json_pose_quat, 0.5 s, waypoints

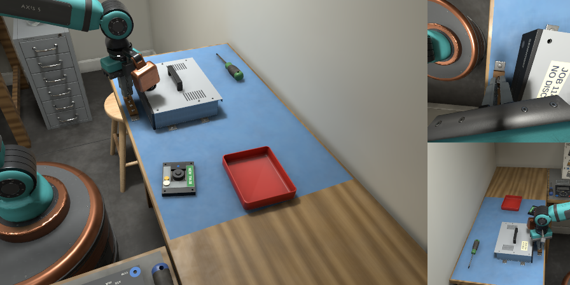R 449 -69 35, 0 0 -100, 98 19 0, 8. Camera 195 -957 633, 40 62 -67, 85 -52 3
{"arm": {"position": [0.449, -0.069, 0.035], "rotation": [0.000, -0.637, -0.771, -0.001], "gripper": 0.008}}

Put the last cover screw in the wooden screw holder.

{"arm": {"position": [0.449, -0.069, 0.023], "gripper": 0.000}}
